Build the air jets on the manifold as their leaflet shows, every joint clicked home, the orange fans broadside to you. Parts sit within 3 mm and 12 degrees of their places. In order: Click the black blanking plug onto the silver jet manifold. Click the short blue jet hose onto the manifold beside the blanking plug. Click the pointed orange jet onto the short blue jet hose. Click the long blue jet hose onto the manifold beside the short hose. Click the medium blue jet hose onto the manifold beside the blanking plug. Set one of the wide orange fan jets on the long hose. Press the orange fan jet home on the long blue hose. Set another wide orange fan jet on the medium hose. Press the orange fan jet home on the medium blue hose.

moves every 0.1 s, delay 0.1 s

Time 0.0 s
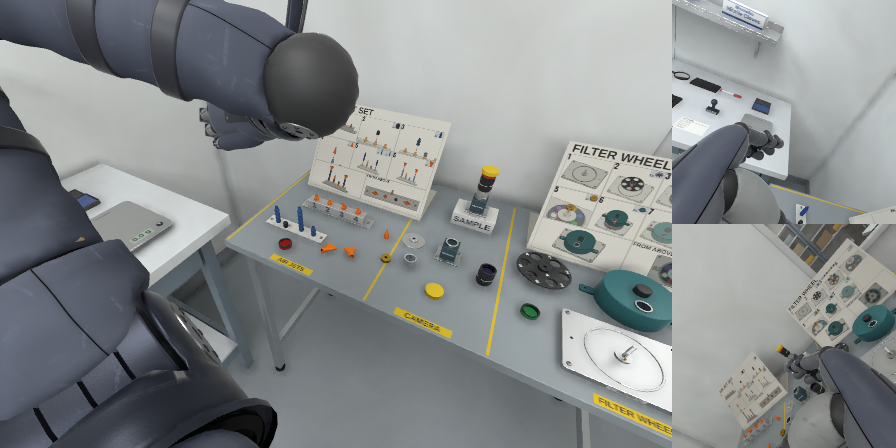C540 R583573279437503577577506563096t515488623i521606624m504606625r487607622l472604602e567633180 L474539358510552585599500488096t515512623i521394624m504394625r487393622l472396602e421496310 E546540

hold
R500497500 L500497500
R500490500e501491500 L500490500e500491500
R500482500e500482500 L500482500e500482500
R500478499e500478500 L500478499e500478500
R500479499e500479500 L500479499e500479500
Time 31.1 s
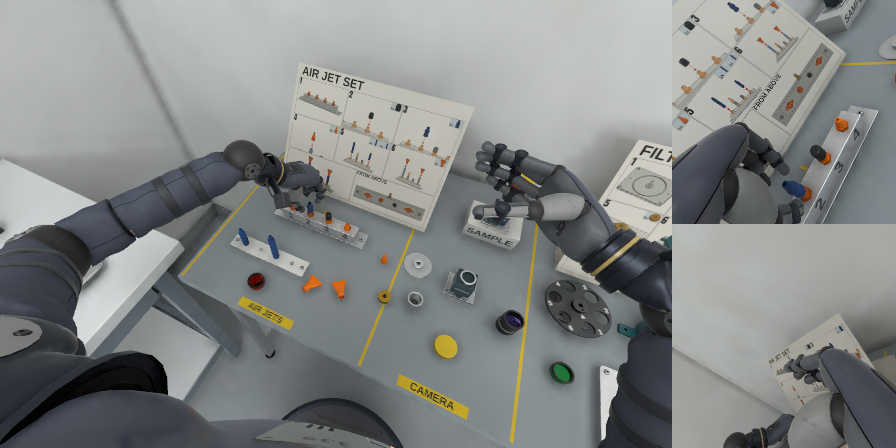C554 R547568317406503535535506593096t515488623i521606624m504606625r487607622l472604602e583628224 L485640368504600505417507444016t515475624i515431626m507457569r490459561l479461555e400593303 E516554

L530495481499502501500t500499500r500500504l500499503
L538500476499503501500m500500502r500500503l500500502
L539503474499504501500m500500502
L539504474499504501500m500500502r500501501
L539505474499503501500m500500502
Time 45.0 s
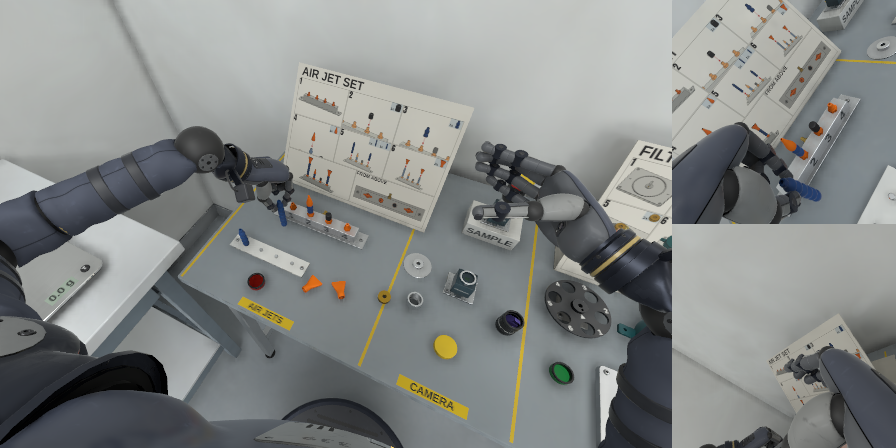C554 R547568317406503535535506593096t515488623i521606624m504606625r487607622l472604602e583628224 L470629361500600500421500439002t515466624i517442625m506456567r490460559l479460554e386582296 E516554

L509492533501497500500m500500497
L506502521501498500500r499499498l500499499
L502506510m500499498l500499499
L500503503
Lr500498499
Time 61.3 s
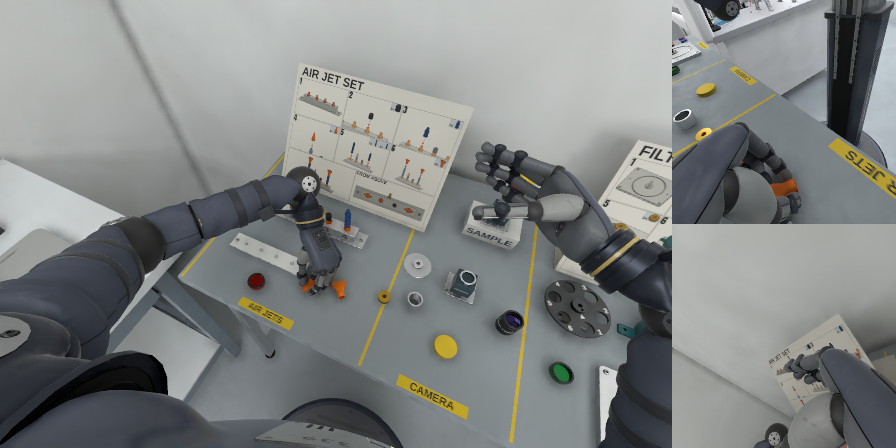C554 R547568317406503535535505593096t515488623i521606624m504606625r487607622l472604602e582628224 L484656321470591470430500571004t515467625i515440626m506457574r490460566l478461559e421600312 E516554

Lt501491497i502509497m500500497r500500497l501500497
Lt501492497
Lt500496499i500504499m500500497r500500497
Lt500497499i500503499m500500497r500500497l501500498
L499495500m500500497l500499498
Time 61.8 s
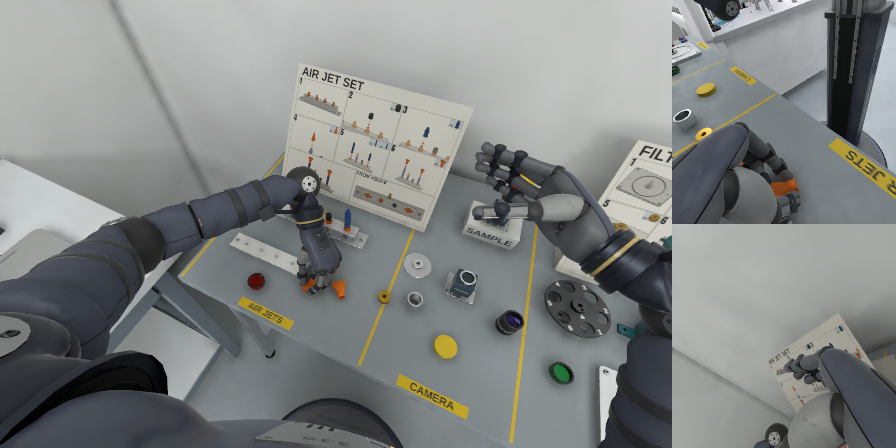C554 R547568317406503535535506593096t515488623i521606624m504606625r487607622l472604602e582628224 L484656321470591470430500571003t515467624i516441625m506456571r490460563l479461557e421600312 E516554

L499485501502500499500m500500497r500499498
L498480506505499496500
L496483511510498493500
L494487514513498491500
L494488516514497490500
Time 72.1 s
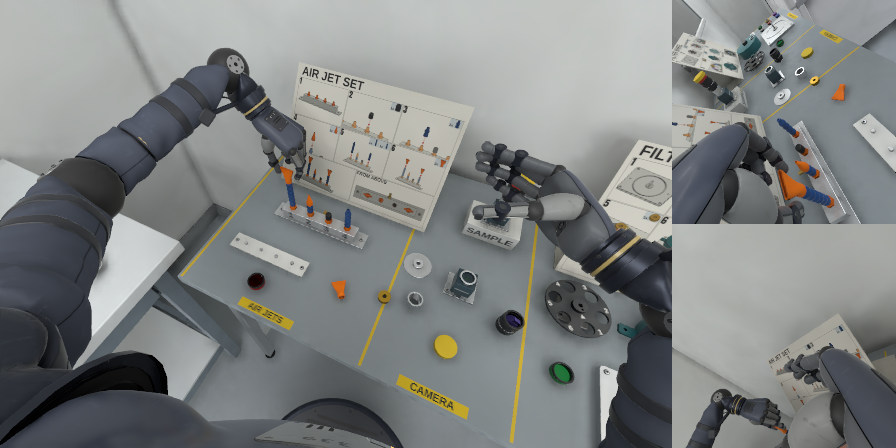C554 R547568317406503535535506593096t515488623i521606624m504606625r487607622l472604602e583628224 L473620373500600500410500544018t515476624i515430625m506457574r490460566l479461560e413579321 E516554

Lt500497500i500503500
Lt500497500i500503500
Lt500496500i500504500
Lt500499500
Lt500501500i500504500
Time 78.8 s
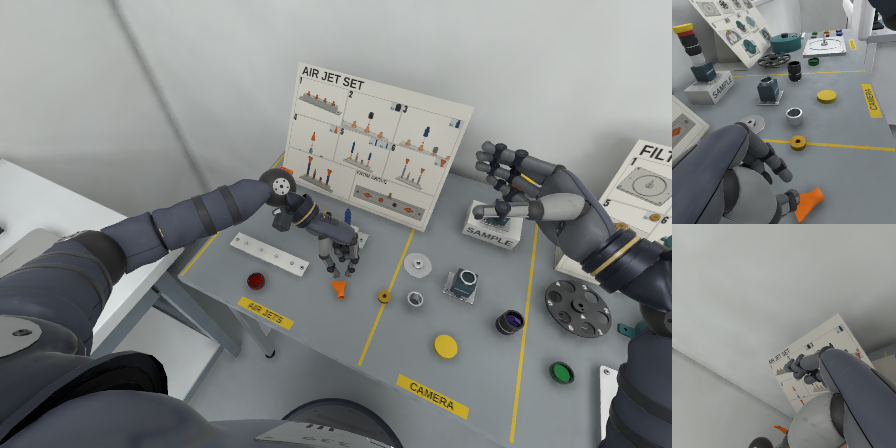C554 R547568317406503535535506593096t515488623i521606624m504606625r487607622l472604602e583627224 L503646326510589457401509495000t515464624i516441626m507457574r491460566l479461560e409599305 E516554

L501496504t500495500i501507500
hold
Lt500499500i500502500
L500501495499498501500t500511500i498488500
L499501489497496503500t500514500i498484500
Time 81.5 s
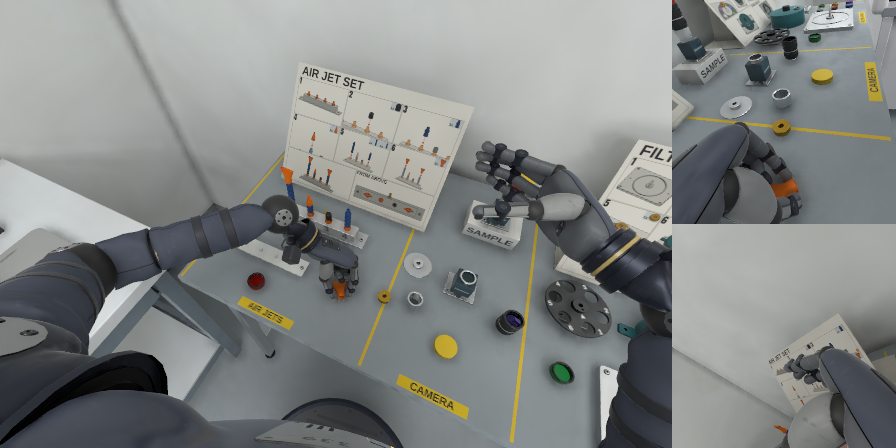C554 R547568317406503535535506593096t515488623i521606624m504606625r487607622l472604602e583627224 L503655318506591458401500486005t515468625i516440626m507457574r491460566l479461560e406602301 E516554

Lt500495498i500506497m500500499r500500499l500500499
Lt500491497i501510496m500500497r500500497l500500497
Lt500493498i501506498l501500497
Lt501494498i501504499m500500497r500500497
L500495500m500500497r500500497l500500498
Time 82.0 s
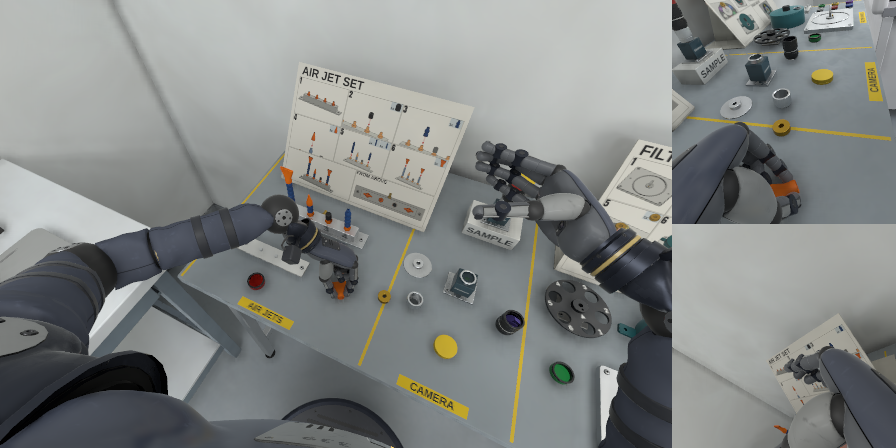C554 R547568317406503535535506593096t515488623i521606624m504606625r487607622l472604602e583627224 L503655318506591458401500486003t515468624i516442625m507456572r491460564l479461557e406602301 E516554

L500485501502500499500t501495499m500500497
L501481504507501499500m500500497r499499498l500499498
L501484508512503498500
L501488510515505497500
L501490511517505497500
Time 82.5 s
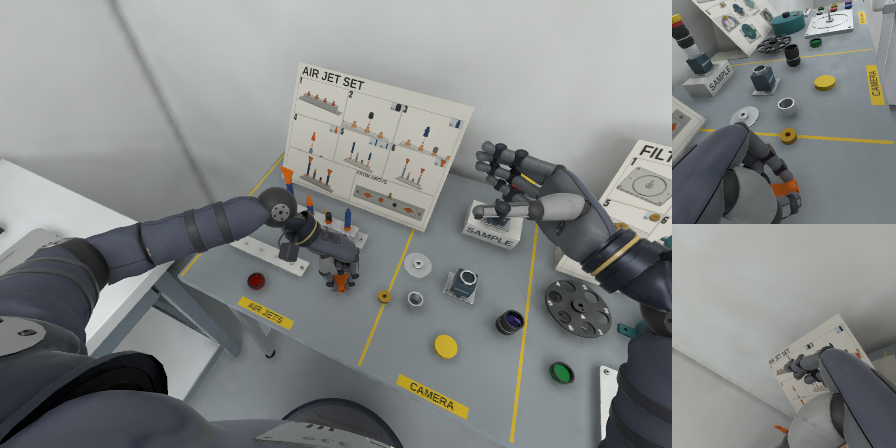C554 R547568317406503535535505593096t515488623i521606624m504606625r487607622l472604602e583627224 L503649320507594468401503488004t515468624i516442626m507456568r490460561l479460555e404599302 E516554

L501491511518504498500
L501491511517504498500
L501491511517505497500
L501492511518505497500
L501492511518505497500
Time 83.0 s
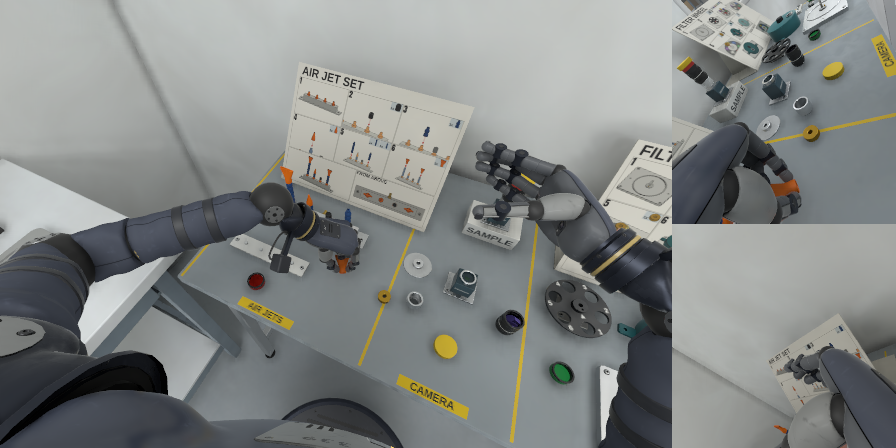C554 R547568317406503535535505593096t515488623i521606624m504606625r487607622l472604602e583627224 L504644328510599499401510500004t515468624i516442626m507456568r490459561l479460555e401596302 E516554

L500492511517505497500
L500492511517504498500
L501492510517504497500
L501492511518505497500
L500492511518505498500
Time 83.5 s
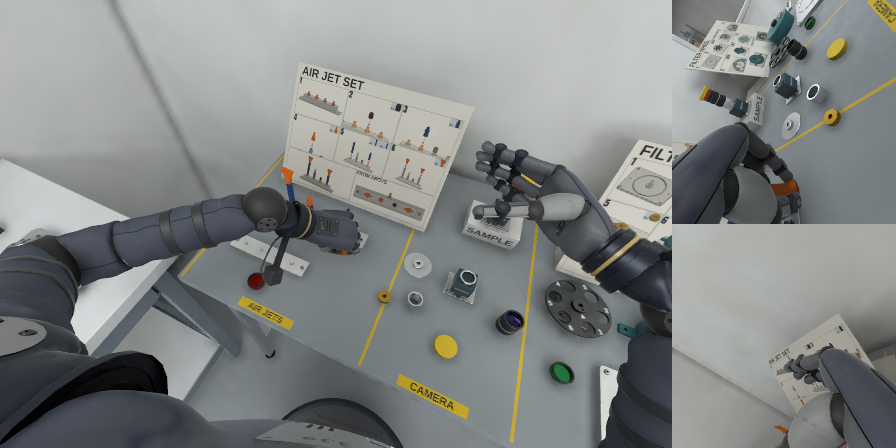C554 R547568317406503535535506593096t515488623i521606624m504606625r487607622l472604602e583627224 L504639335517594531402513512004t515468624i516442626m507456568r490459561l479460555e398595300 E516554

L500493511517504498500
L501493511517504497500
L501493512517505497500
L500493512517505497500
L500494512518504497500
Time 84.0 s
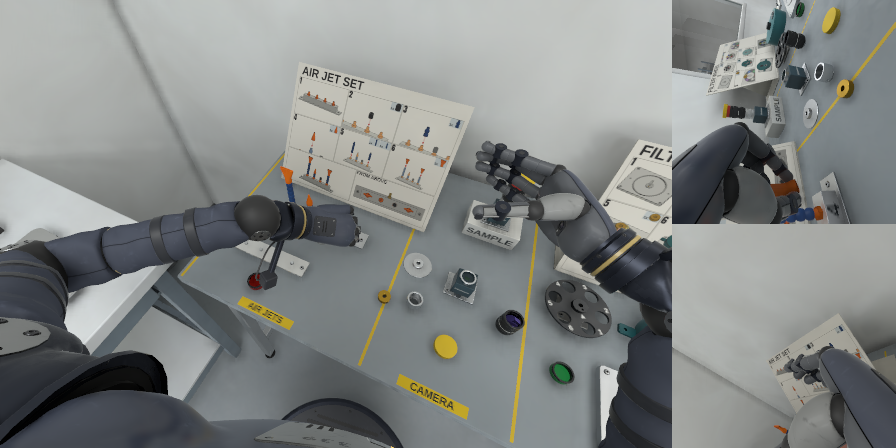C554 R547568317406503535535505593096t515488623i521606624m504606625r487607622l472604602e583627224 L505634343525577558404512526004t515468624i516442626m507456568r490459561l479460555e395595298 E516554

L500494512518504497500
L500493512517505497500
L501493512517505498500
L501494512517504498500
L500494512517504497500
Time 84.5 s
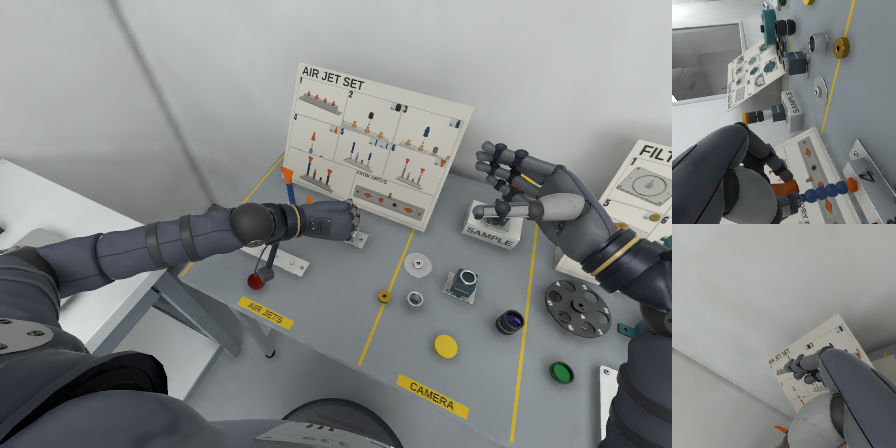C554 R547568317406503535535505593096t515488623i521606624m504606625r487607622l472604602e583628224 L506630350535553578407506537004t515468624i516442626m507456568r490459561l479460555e394595295 E516554

L500498510514504498500
L500506507509502499500
L500508503505501499500
L500504501
hold
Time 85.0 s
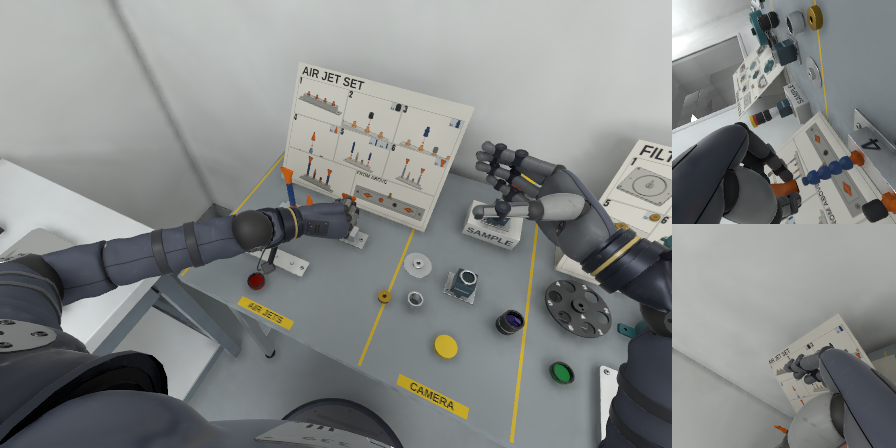C554 R547568317406503535535506593096t515488623i521606624m504606625r487607622l472604602e583627224 L506630355541533585410500543004t515467624i516442626m507456568r490459561l479460555e394597293 E516554

hold
hold
L501501499498500499500
L501503499496500499500
L500504499
L500504500
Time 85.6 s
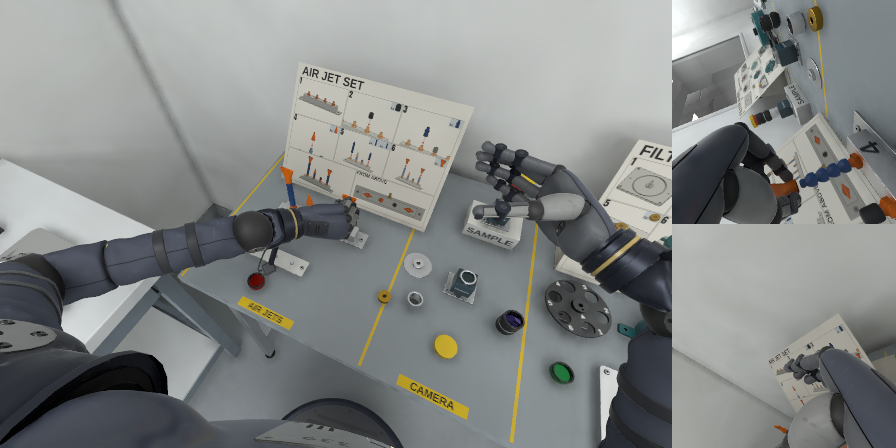C554 R547568317406503535535505593096t515488623i521606624m504606625r487607622l472604602e583627224 L506631355541535584410502543004t515467624i516442626m507456568r490459561l479460555e394597294 E516554

L500504500
L500504500
L500503499
hold
Lt502494499
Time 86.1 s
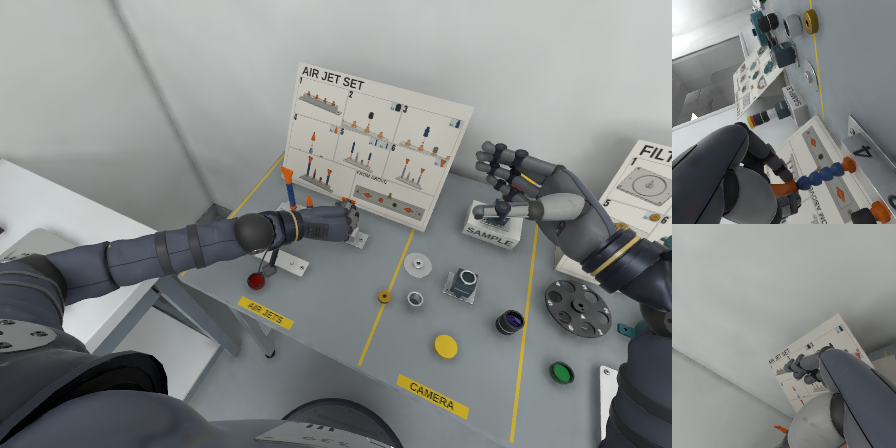C554 R547568317406503535535505593096t515488623i521606624m504606625r487607622l472604602e583628224 L506632355541536584410502543004t515468624i516442626m507456568r490459561l479460555e394597294 E516554

Lt502495499i500504499r500499499
Lt501496499i500503499
L500500500t500499500i500501500r500499500
L500499500t500501500i500499500r500501501
Lt500502500i500498500
Lt500503500i500497500
Lt501504500i500495500
Lt501511500i500487500m500500502r500500502l500500502
Lt500509500i499488500m500500505
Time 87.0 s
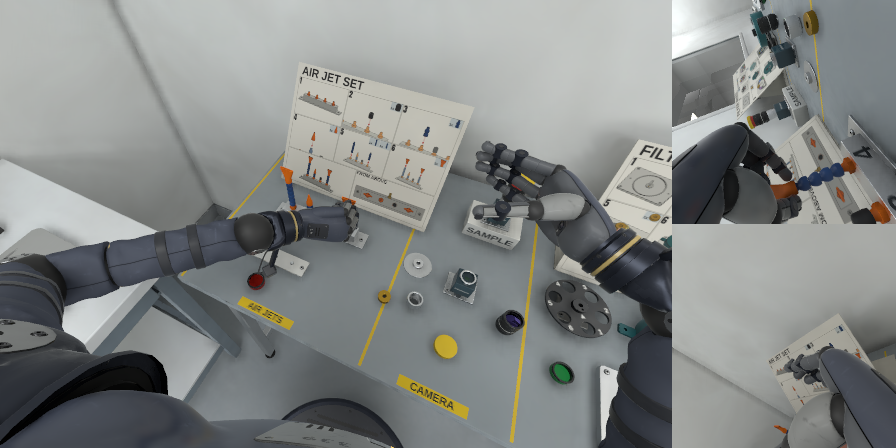C554 R547568317406503535535506593096t515488623i521606624m504606625r487607622l472604602e583627224 L506632355541536584410502543009t515471625i516438626m507456568r490460561l479460555e394597294 E516554

L500499500499500500500r500499503
L499495499497500502500m500500504r500500502l500500502
L497490497493500503500r500500502
L496486497489500505500r500500502
L495484498486501507500r500500502l500500501
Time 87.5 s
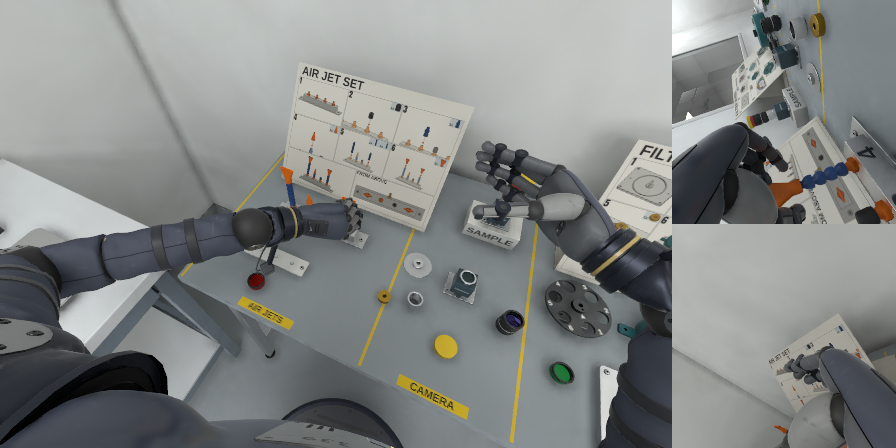C554 R547568317406503535535505593096t515488623i521606624m504606625r487607622l472604602e583627224 L506630354540541582410503543023t515480625i515426626m507457573r490460564l478460558e393593296 E516554

L495483500484501508500
L496483502484500508500
L497484503484500508500l501501501
L497486503483500508500
L498487505483500508500
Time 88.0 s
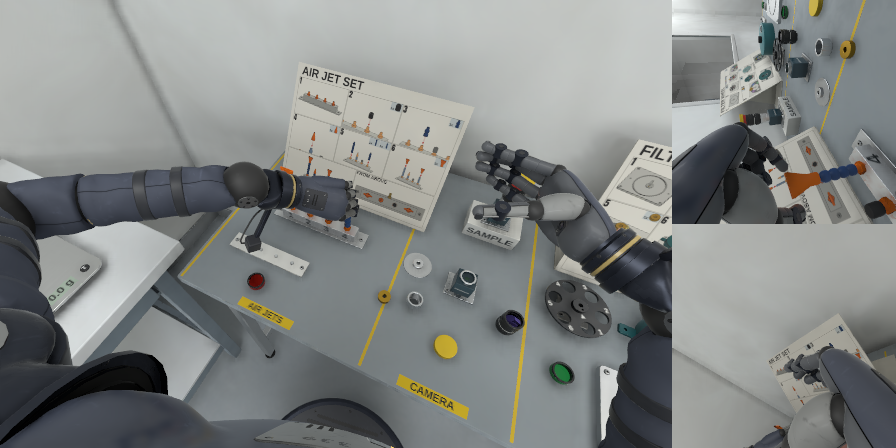C554 R547568317406503535535506593096t515488623i521606624m504606625r487607622l472604602e583628224 L503622354532568566410501543024t515480625i515426626m507457574r490460566l478460559e393574309 E516554

L499488506484501508500
L500490506484501508500
L500492507483500508500
L500494508483500508500
L500495508484500508500
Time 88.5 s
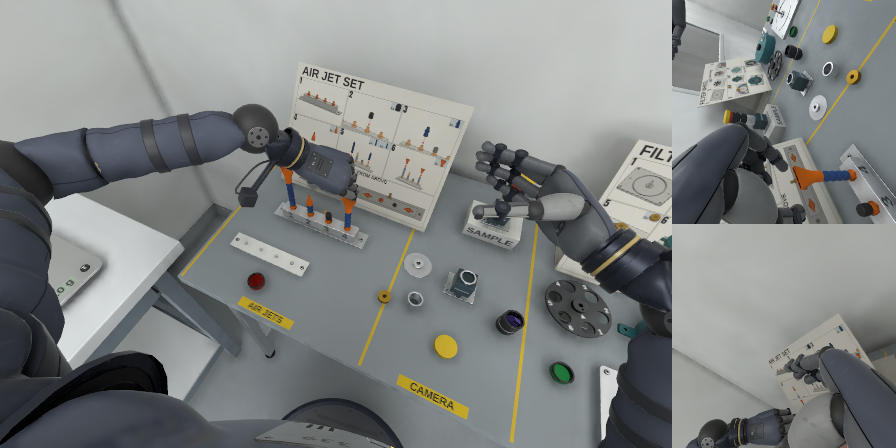C554 R547568317406503535535506593096t515488623i521606624m504606625r487607622l472604602e583628224 L502617356520589541410501543024t515480625i515426626m507457574r490460566l479461559e400567317 E516554

L500498508484500508500
L500501508484500508500
L500503507485500508500e523496513
L500505506487500507500e522495512
L500505504490500505500e517499508
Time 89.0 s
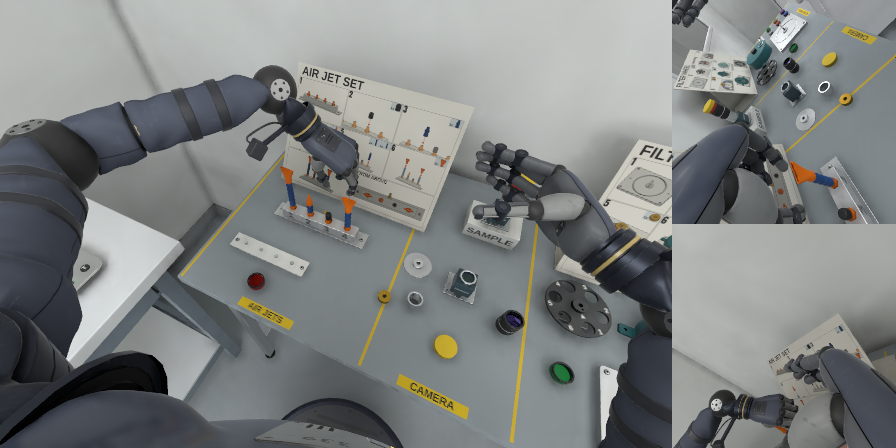C554 R547568317406503535535506593096t515488623i521606624m504606625r487607622l472604602e583628224 L501617359506599511410501543024t515480625i515426626m507457574r490460566l479461559e412566325 E516554

L500505502493500504500
hold
L499501500
L499500500500500500500
hold
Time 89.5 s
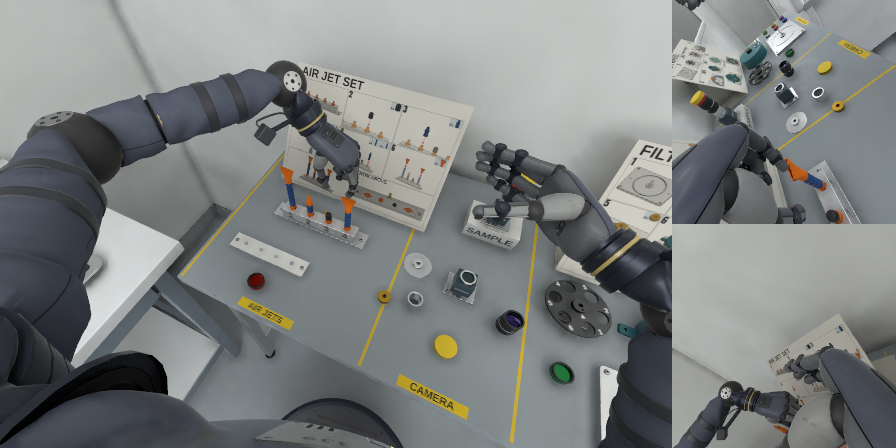C554 R547568317406503535535506593096t515488623i521606624m504606625r487607622l472604602e583627224 L501619360500600500410500543024t515480625i515426626m507457574r490460566l479461559e417566327 E516554

hold
L500502501
L500504501
L500507500
L500509500
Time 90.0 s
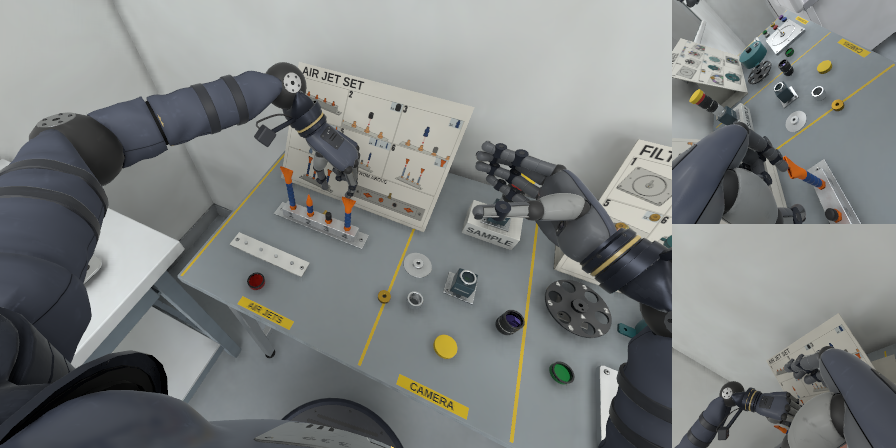C554 R547568317406503535535506593096t515488623i521606624m504606625r487607622l472604602e583627224 L500620360500600500410500543024t515480625i515426626m507457574r490460566l479461559e417566327 E516554

L500511500
L499515500
L498515500i500499500
L497512501
L497502501i500497501
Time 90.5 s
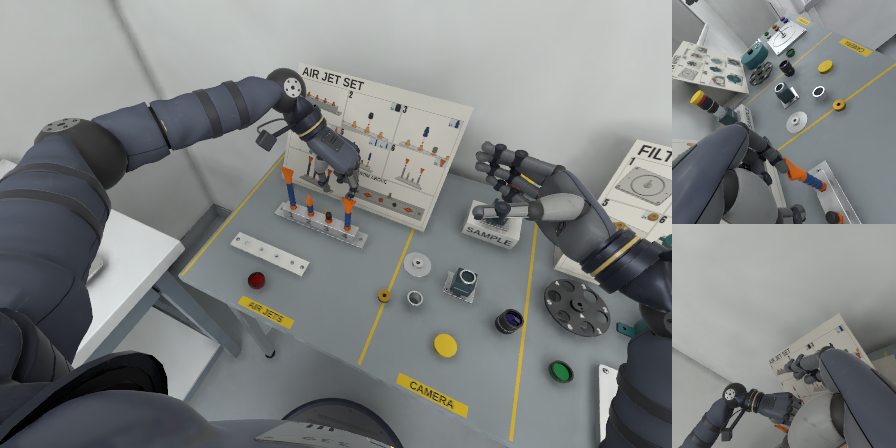C554 R547568317406503535535505593096t515488623i521606624m504606625r487607622l472604602e583628225 L501622361503600500410502543022t515480625i515429625m507457574r490460566l479461559e418568328 E516554

L498493501i500497501
L500491500
L502493498
L509497494i500501500
L517499492
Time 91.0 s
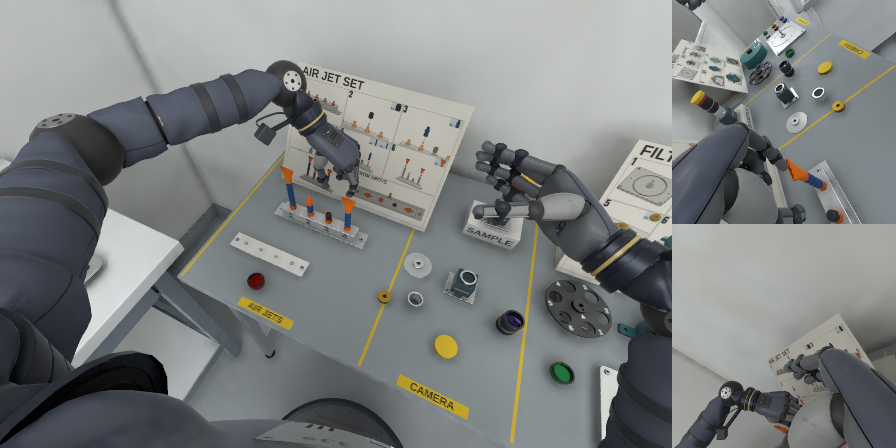C554 R547568317406503535535505593096t515488623i521606624m504606625r487607622l472604602e583628224 L501619360500600500410500543024t515480625i515426625m507457574r490460566l479461559e418566327 E516554

L516502493
L510505496
L504513498e504503501
L501519499
L499516500
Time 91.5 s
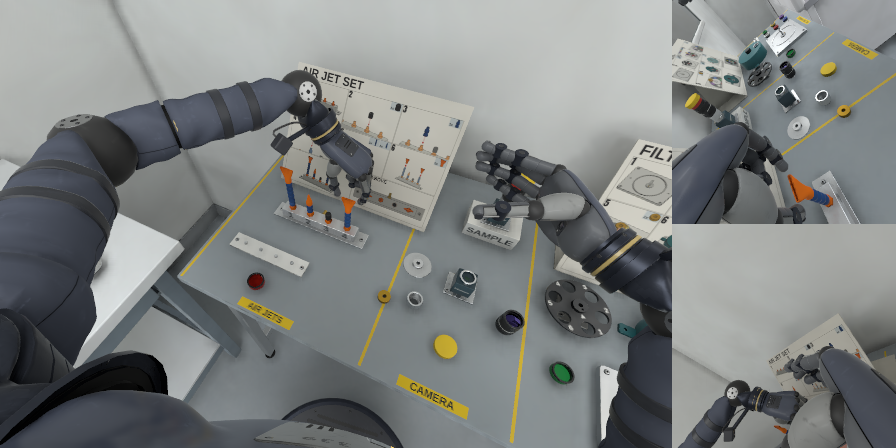C554 R547568317406503535535506593096t515488623i521606624m504606625r487607622l472604602e583627224 L507623357500600500410500543024t515480625i515427625m507457574r490460566l479461559e421567328 E516554

L500511500
hold
hold
hold
L499500500
Lt500494500i500505500
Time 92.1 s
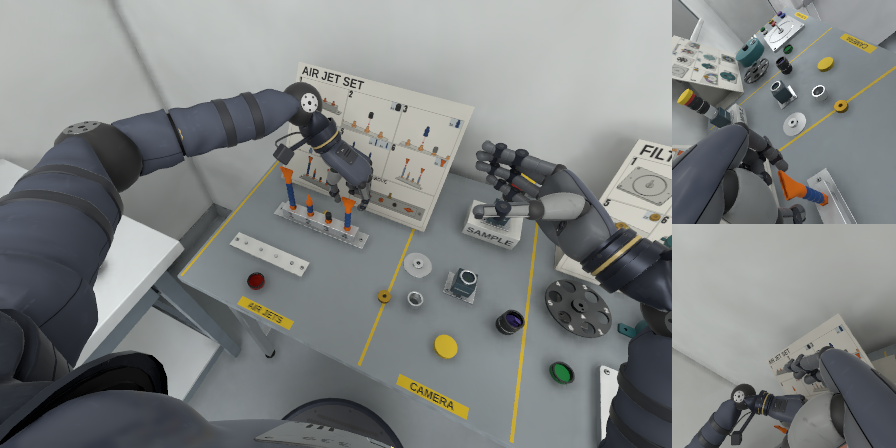C554 R547568317406503535535505593096t515488623i521606624m504606625r487607622l472604602e583627224 L507627357500600500410500543024t515480625i515427625m507457574r490460566l479461559e422570328 E516554

hold
Lt500494500i500506500
Lt500494500i500506500
Lt500494500i500506500
Lt500495500i500506500
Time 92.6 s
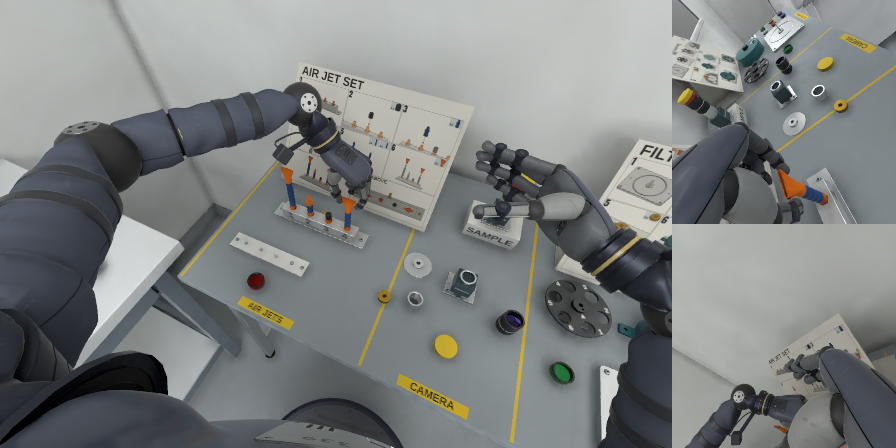C554 R547568317406503535535506593096t515488623i521606624m504606625r487607622l472604602e583627224 L507627357500600500410500543014t515473625i515433626m507457574r490460566l479461559e422570328 E516554

Lt500497499i500503499
Lt501493498i501507498m499500499r500500498l500500499
Lt501489496i502511496m500500497r500500497l500500497
Lt501488496i502512496
Lt501488497i502512497m500500497r500500497l501500497
L500497499m500500497r500500497l501499498
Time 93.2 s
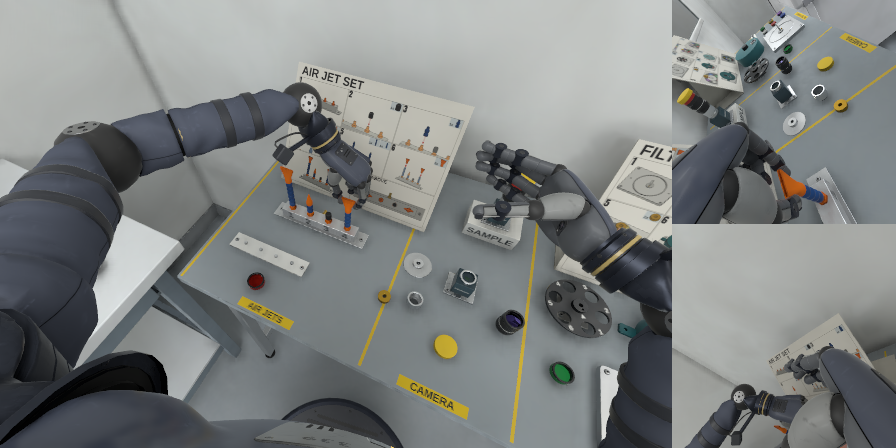C554 R547568317406503535535506593096t515488623i521606624m504606625r487607622l472604602e583627224 L507627357500600500410500543009t515470624i515436625m507456571r490460564l479461557e422570327 E516554

L500496499m500500497l501499498
Lm500500497r500500497l500500498
hold
Lm500500497r500500497l500500498
hold
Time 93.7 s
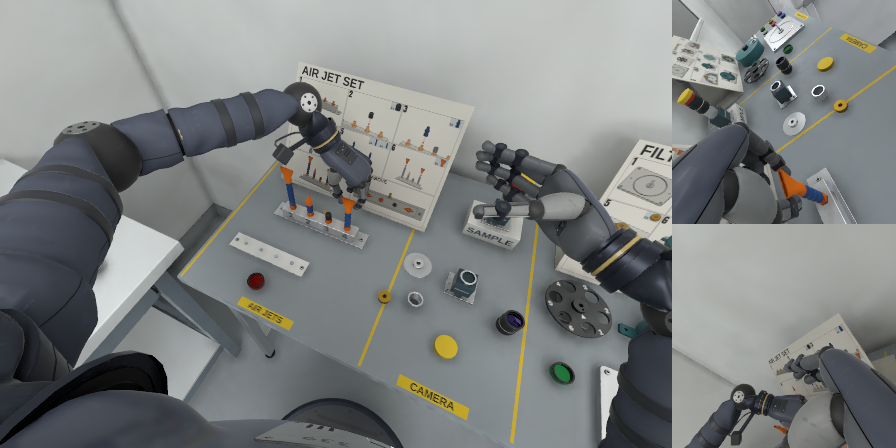C554 R547568317406503535535506593096t515488623i521606624m504606625r487607622l472604602e583627224 L507627357500600500410500543010t515470625i515436626m507456567r490460560l479460554e421570327 E516554

Lt501491498i501509498
Lt500497499i500503499m500500501r500500501
L500498499t500501500i500499500m500500502l500500501
L500499499t500502500i500498500
Lt500503500i500497500
L500500500t500504500i500496500
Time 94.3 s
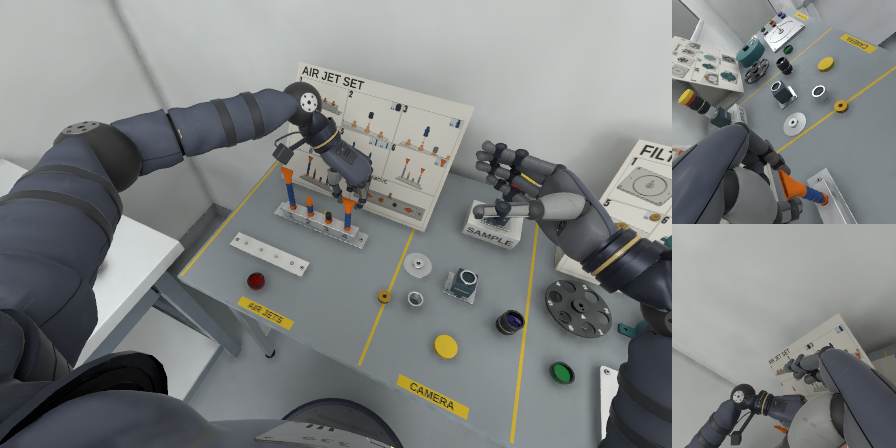C554 R547568317406503535535506593096t515488623i521606624m504606625r487607622l472604602e583627224 L507627357500600500410500543013t514473625i515434626m507456567r490460559l479460553e422570328 E516554

Lt501512500i500489500m500500502r500500502l500500502
Lt501515500i500486500m500500505r500500504
L499499500t501511499m500500506
L497491499r500499503l500500502
L493482499501499500500t500501500r500500502
